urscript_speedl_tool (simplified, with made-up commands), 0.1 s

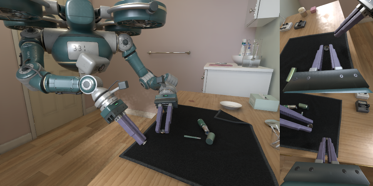R 4 247 404, 69 68 -26, -37 2 -93, 6. L 76 237 448, -22 56 -80, -91 17 37, 20. Camera 291, 0 25 97, 100 0 0

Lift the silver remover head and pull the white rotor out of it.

right: speedl(in_tool([-0.028, -0.005, 0.028, -0.03, -0.04, -0.11]), a=5)
right: rq_move(236)
left: speedl(in_tool([-0.063, -0.012, 0.032, -0.07, 0.08, -0.55]), a=5)
left: rq_move(210)
